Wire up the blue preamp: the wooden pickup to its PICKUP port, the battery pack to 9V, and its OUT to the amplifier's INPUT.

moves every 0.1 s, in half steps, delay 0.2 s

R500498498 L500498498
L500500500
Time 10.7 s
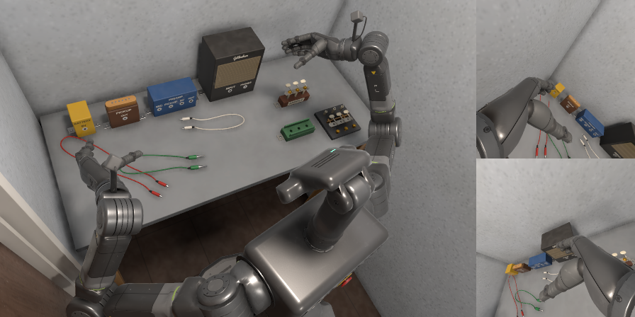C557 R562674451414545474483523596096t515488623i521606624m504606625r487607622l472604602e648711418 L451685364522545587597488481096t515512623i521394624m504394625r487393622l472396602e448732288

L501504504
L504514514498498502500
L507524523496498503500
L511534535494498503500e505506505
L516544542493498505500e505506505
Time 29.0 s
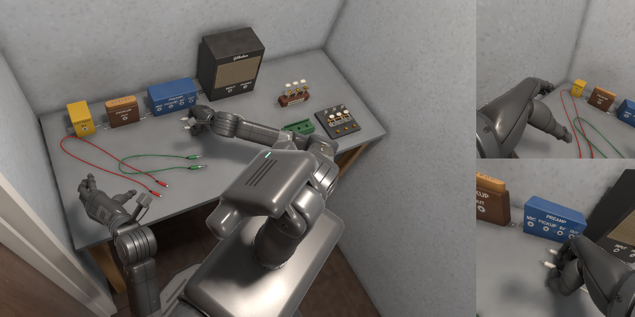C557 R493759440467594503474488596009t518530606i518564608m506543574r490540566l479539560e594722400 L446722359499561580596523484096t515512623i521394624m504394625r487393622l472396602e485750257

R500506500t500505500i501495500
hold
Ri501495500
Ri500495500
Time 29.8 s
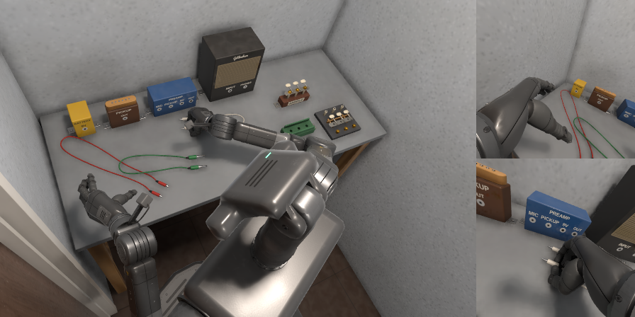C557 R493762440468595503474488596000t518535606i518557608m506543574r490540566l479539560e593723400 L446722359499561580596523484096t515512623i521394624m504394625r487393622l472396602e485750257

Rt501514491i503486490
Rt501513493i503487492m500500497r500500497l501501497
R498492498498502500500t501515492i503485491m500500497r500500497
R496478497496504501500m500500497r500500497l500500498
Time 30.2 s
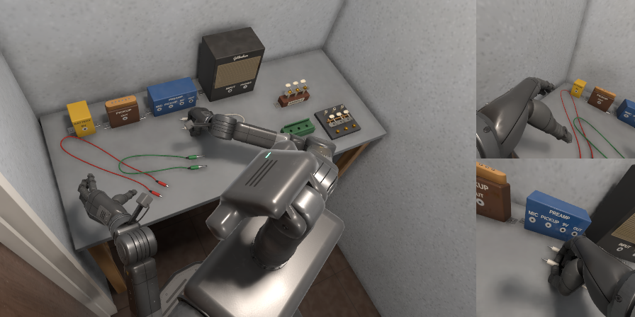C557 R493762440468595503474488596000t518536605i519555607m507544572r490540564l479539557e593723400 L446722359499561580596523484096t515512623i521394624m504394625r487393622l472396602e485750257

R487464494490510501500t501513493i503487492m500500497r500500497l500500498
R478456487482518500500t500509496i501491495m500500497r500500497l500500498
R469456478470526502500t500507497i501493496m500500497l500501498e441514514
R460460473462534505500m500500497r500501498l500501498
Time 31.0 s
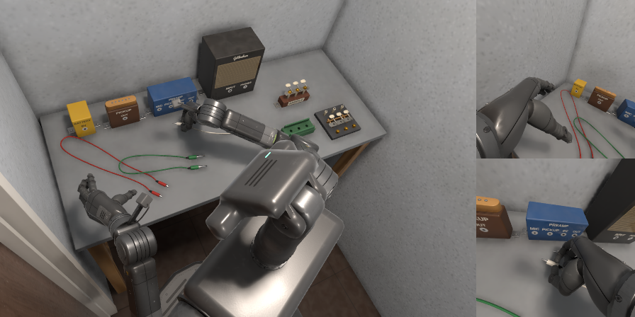C557 R485751434463592487499514599000t518536606i519555608m507544564r490541558l478541552e578727402 L446722359499561580596523484096t515512623i521394624m504394625r487393622l472396602e485750257

R451486468464546515500r499502499l500501499
R447490467466548515500
R443494467469552512500
R437498468473554510500e419512464
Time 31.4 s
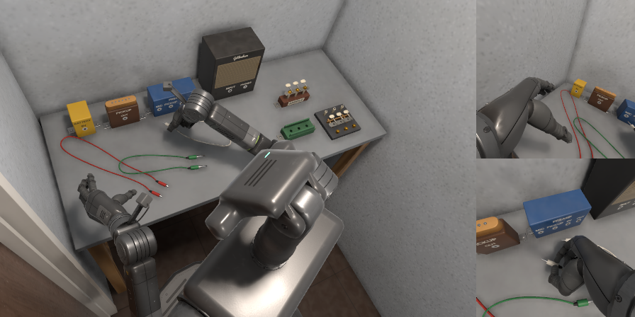C557 R476748428448582476526542587000t518536606i519555608m507545563r490542556l478542551e562733397 L446722359499561580596523484096t515512623i521394624m504394625r487393622l472396602e485750258

R429506467474556505500
R421512468478556499500
R414520479479554497500e407480482
R415522499483546496500e423462510
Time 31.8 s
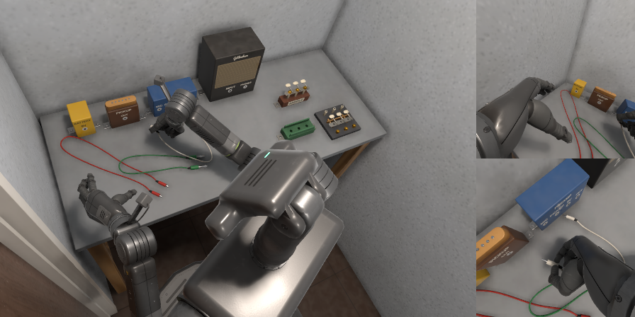C557 R463747422435573482550560562000t518536606i519555608m507545563r490543556l478542551e545736390 L446722359499561580596523484096t515512623i521394624m504394625r487393622l472396602e485750257

R428524522488536498500t501508496e443454526
R448518533492520499500t501509495i502491495e462458529
R470512532496510499500t501511494i502490494e481468527
R487506522t501513493i502488493
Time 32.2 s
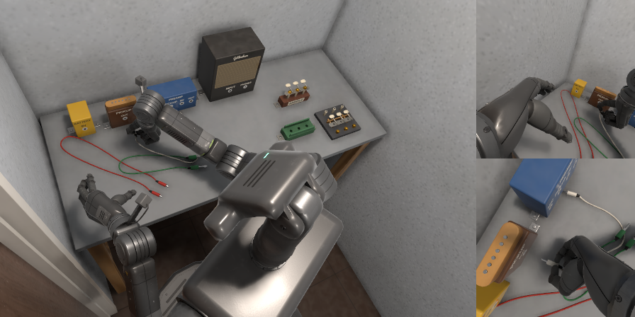C557 R446752421433574494568565535000t518536606i519555608m507545563r490543556l478542551e529730389 L445722359499561580596523484096t515512623i521394624m504394625r487393622l472396602e485750257

R495500511t501512493i502489493m500501499
Rt501507496i501493496
hold
R502498498
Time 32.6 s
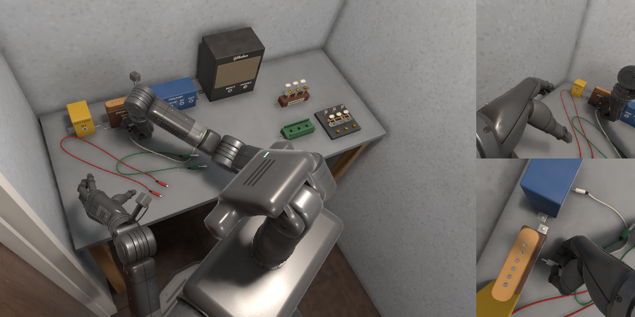C557 R442754426433574496570565531000t518536606i521555608m507545563r490543556l478542551e526725393 L446722359499561580596523484096t515512623i521394624m504394625r487393622l472396602e485750257

hold
hold
hold
hold
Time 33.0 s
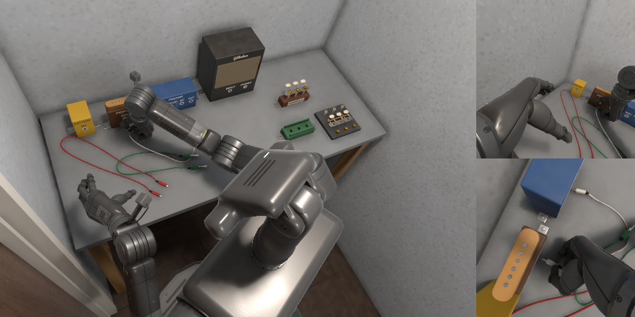C557 R442754426433574496570565531000t518536606i519555608m507546562r490543556l478542551e526725393 L446722359499561580596523484096t515512623i521394624m504394625r487393622l472396602e485750257

hold
R500496502498498500500
R499492506496494501500
R497490510496494501500
R497492510
R499496508498500500500
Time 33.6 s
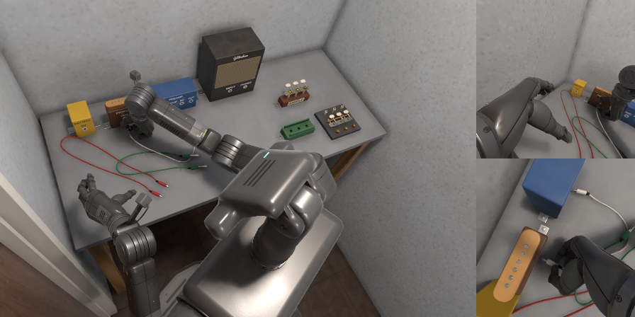C557 R442754427433574494569565531000t518536606i519555608m507546562r490543556l478542551e526725394 L446722359499561580596523484096t515512623i521394624m504394625r487393622l472396602e485750257

R501500506
R500502502
R498504500
R496502499
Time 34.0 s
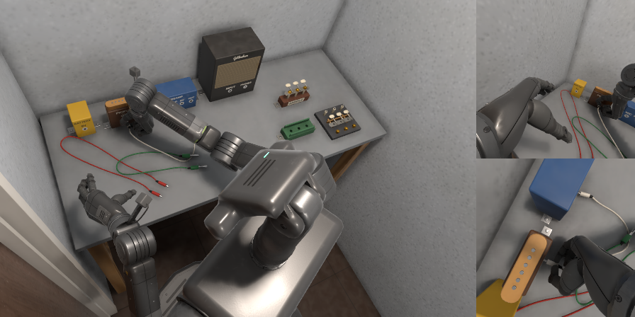C557 R442753429433574492568566531000t518536606i519555608m507546562r490543556l478542551e525723395 L446722359499561580596523484096t515512623i521394624m504394625r487393622l472396602e485750257

R496496499t502509495i501492495
R496494501t502510494i502491494
R499496504t501507496i501494496
Rt501508496i500493496
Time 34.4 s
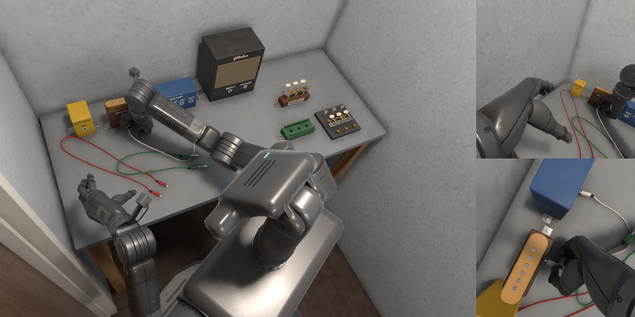C557 R441753429433574492568566531000t518536606i519555608m507546562r490543556l478542551e524723394 L446722359499561580596523484096t515512623i521394624m504394625r487393622l472396602e485750257

Rt502509496i500491495
R500498502t503511494i502490494
Rt503512493i503488493
Rt503514492i502487492
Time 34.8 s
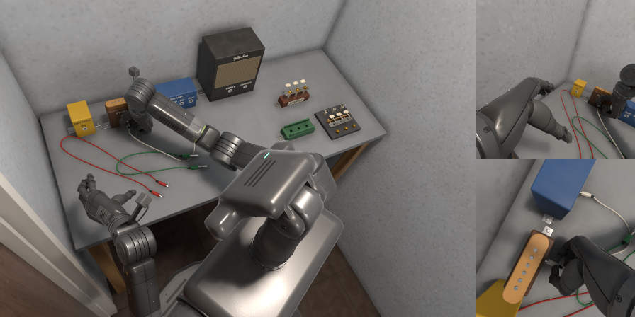C557 R441753429433574492568566531000t517536605i519555608m507546562r490543556l478542551e524723395 L446722359499561580596523484096t515512623i521394624m504394625r487393622l472396602e485750257

Rt503515491i503486491
R499498504t503520488i504482488m500499501
R497496506498504498500t504523484i505479484
R495496511496506499500t504524483i505479483
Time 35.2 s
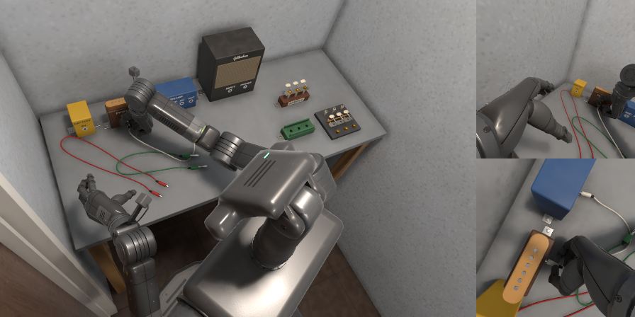C557 R441753429433574492568566531000t518536605i519555608m507546562r490543556l478542551e524723395 L446722359499561580596523484096t515512623i521394624m504394625r487393622l472396602e485750257

R494496515496506499500t504525483i505477483
R492496519496504499500
R494498517496504499500i506477482
R492496519496504501500
